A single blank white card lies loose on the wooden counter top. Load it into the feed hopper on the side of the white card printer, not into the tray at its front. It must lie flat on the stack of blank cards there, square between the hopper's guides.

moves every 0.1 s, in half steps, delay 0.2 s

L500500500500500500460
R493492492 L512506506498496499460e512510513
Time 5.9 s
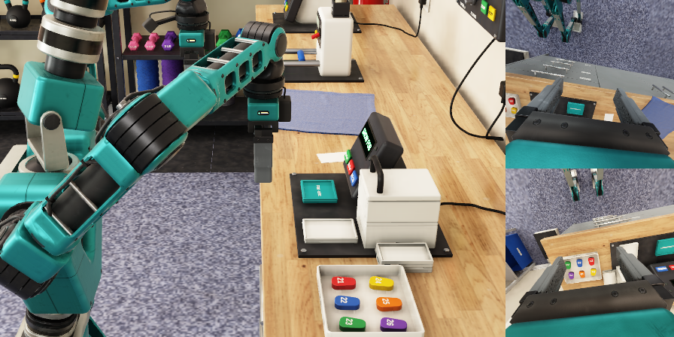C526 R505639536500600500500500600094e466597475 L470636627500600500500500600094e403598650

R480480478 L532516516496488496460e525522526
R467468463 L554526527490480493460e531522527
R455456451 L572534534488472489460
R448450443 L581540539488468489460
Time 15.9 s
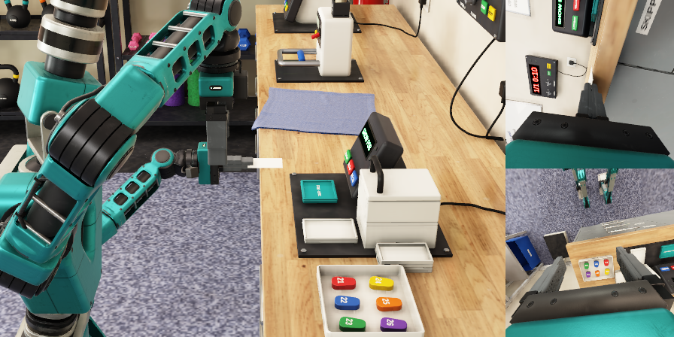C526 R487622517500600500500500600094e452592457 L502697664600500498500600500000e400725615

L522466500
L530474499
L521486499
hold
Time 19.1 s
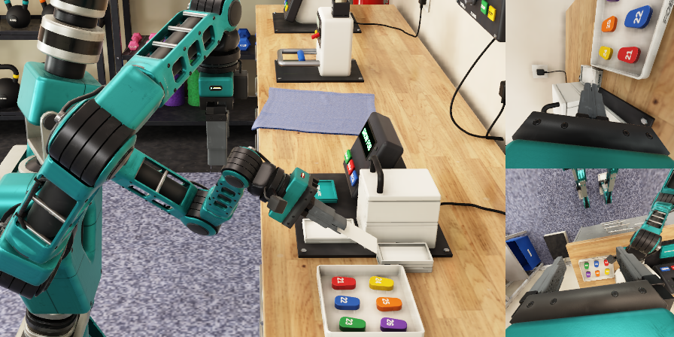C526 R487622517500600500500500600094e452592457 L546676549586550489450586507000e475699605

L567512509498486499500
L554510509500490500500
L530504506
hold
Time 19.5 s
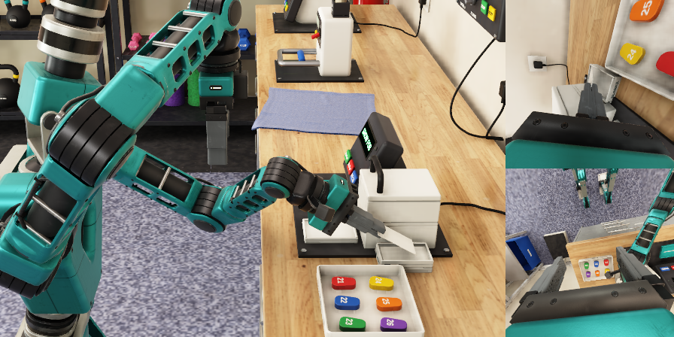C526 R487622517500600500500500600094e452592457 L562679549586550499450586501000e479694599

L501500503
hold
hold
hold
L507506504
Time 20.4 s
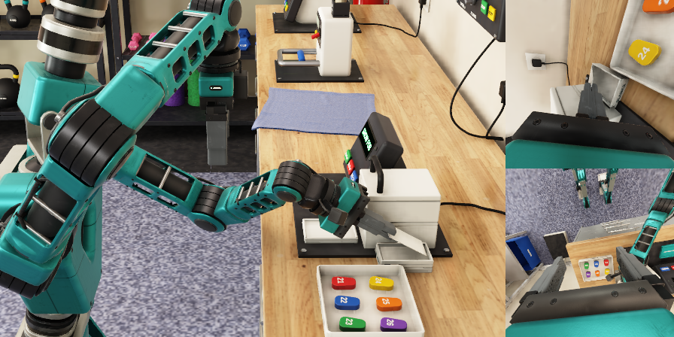C526 R487622517500600500500500600094e452592457 L567681551587550501450587501000e480693598

L500510500
L500508500
hold
hold
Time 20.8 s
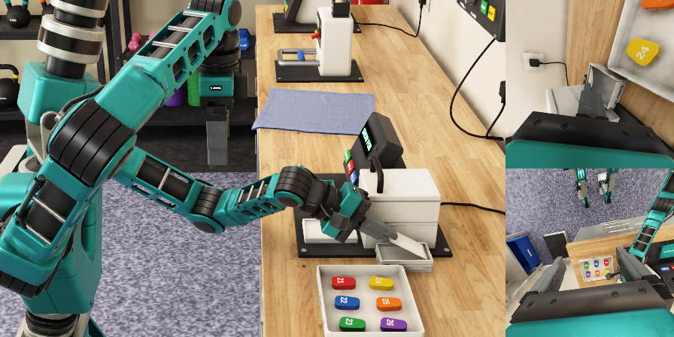C526 R487622517500600500500500600094e452592457 L567683551587550501450587500000e479694598

hold
L500498500498500499516
hold
L500500500500500500500
hold
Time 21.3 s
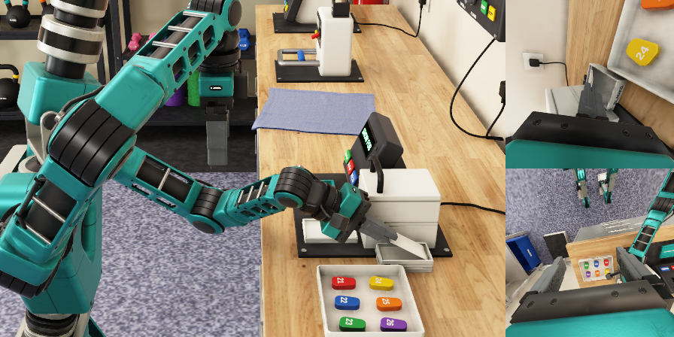C526 R487622517500600500500500600094e452592457 L567683551587549500451587500003e479694598

hold
hold
L500504500
L500512500
L497516501
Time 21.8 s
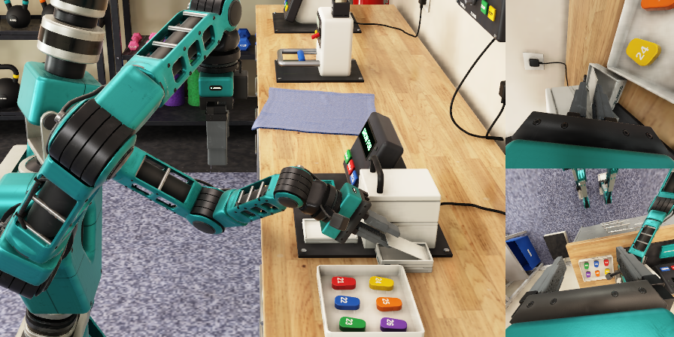C526 R487622517500600500500500600094e452592457 L567683551587549501451587500016e479694598

L490512502
L482506500
L478502500
L470490501500500504500e499500506
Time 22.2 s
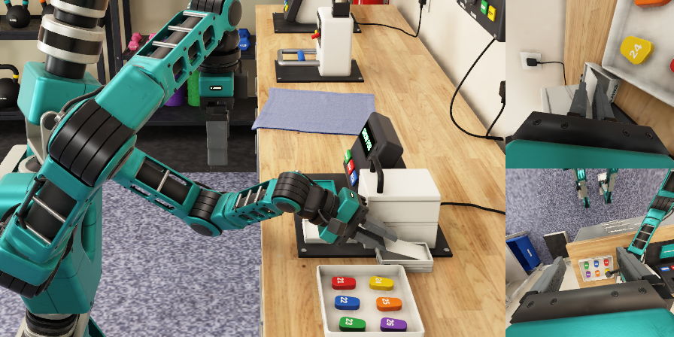C526 R487622517500600500500500600094e452592457 L566686551587549501451587500016e478696599

L460474500500500509500e508488502
L456454498501500516540
L459440493500498527540
L465440489501500530540
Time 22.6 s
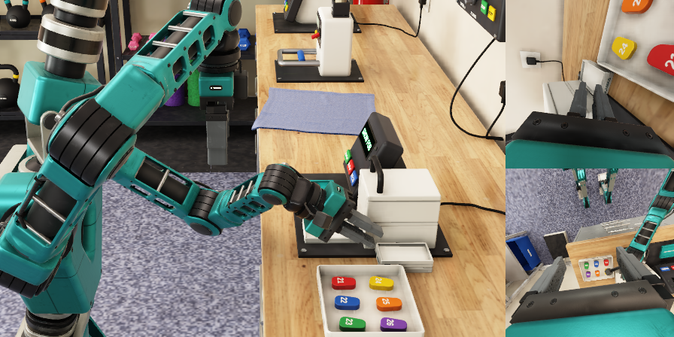C526 R487622517500600500500500600094e452592457 L558682551585553500447585500016e477696600

L475452492502500523540
L485470495500500513533
L495488497499500506500
hold
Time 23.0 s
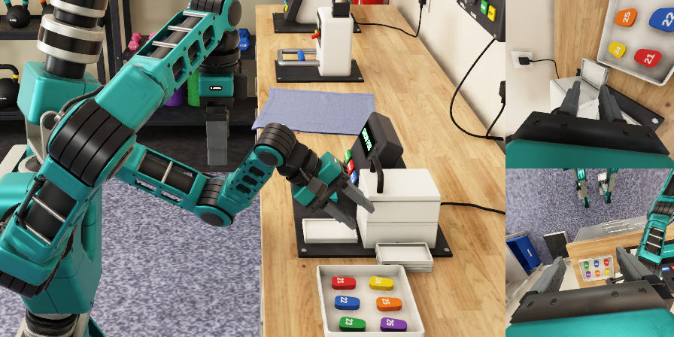C526 R487622517500600500500500600094e452592457 L551670549573568501432573500040e483686593

hold
hold
hold
hold
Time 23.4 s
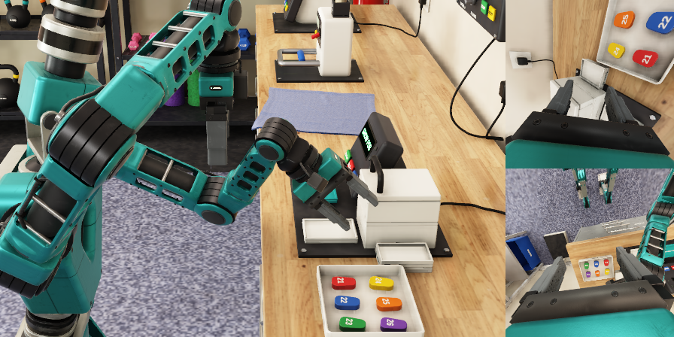C526 R487622517500600500500500600094e452592457 L551669549572569500431572500060e484685591

hold
hold
hold
hold
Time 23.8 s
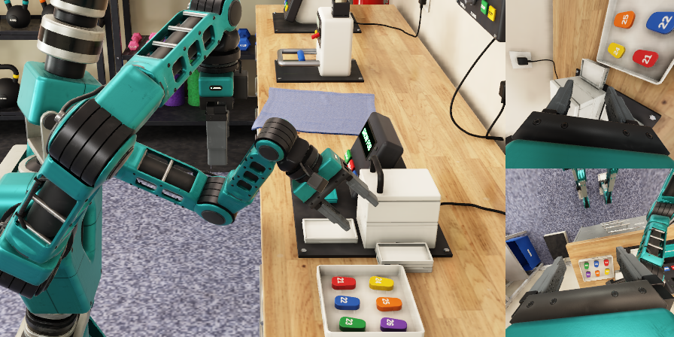C526 R487622517500600500500500600094e452592457 L551669549572569500431572500060e484685591

hold
hold
hold
hold
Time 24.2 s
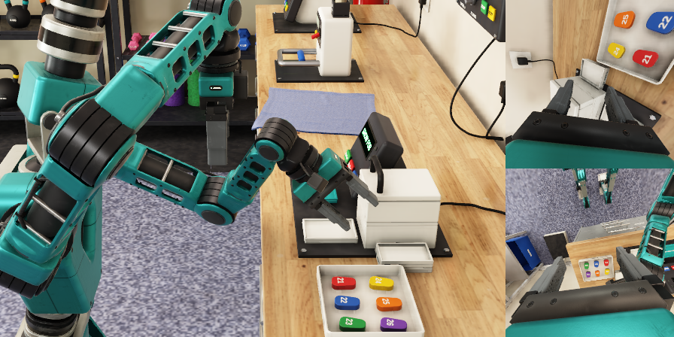C526 R487622517500600500500500600094e452592457 L551669549572569500431572500060e484685591

done
